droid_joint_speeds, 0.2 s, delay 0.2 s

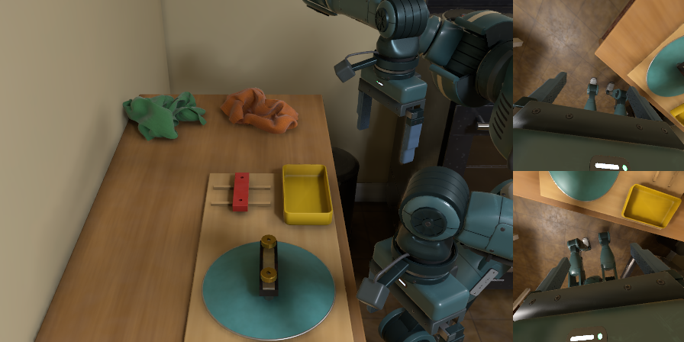R joints 116 41 -87 121 -63 96 -98, 328 -128 268, 0 0 -100, 0 -100 0, 110. L joints 98 36 -89 86 -84 97 -129, 513 174 194, 0 0 -100, 0 -100 0, 110. Torso joints 349. Base. Camera 874 496 752, -36 -74 -57, -90 44 -1

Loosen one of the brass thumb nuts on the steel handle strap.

[0.01, -0.05, -0.13, -0.11, -0.06, -0.06, 0.64, 0.05, -0.01, 0.00, 0.00, -0.01, 0.00, 0.00, -0.01, 0.00, 0.000, 0.000, 0.000, 0.00]
